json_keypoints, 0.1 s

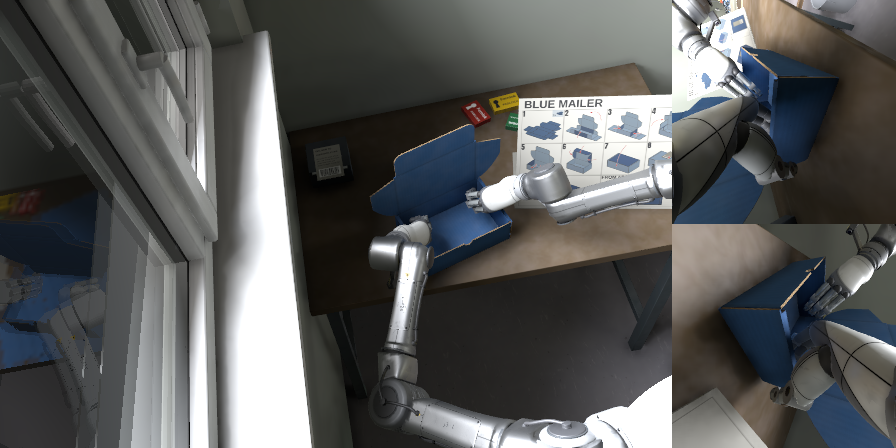R 820 12 856, 72 -8 -69, -2 99 -13, 45, tips 14 21 134, 25 84 135, 6 80 135, -12 77 131. L 806 250 854, 73 7 -68, 3 99 13, 41, tips 14 -24 134, 25 -82 135, 6 -78 136, -11 -77 131. Base. Camera -125 539 2373, 56 -7 -82, -34 -93 -15
{"right": {"points": [733.4, 21.4, 938.8, 820.3, -20.2, 860.2, 819.2, 43.9, 851.8], "thumb": [13.7, 21.1, 134.0], "index": [24.8, 83.6, 135.4], "middle": [6.5, 80.2, 135.4], "ring": [-11.5, 76.7, 131.1]}, "left": {"points": [718.9, 241.7, 935.8, 806.8, 280.1, 857.6, 805.2, 220.1, 849.8], "thumb": [14.1, -23.5, 134.1], "index": [24.7, -82.5, 135.5], "middle": [6.4, -78.1, 135.6], "ring": [-11.4, -77.1, 131.2]}, "base": [0.0, 0.0, 0.000]}

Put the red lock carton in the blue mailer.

{"right": {"points": [729.0, 6.3, 954.4, 817.2, -33.4, 871.9, 812.9, 50.4, 869.7], "thumb": [11.7, 10.1, 134.0], "index": [24.8, 94.6, 135.4], "middle": [6.5, 91.2, 135.4], "ring": [-11.5, 90.7, 131.2]}, "left": {"points": [715.9, 243.9, 952.3, 801.1, 280.0, 870.1, 803.2, 219.3, 868.1], "thumb": [14.4, -22.8, 134.2], "index": [24.7, -80.5, 135.5], "middle": [6.5, -78.0, 135.6], "ring": [-11.4, -78.6, 131.2]}, "base": [-0.1, 0.0, 0.000]}
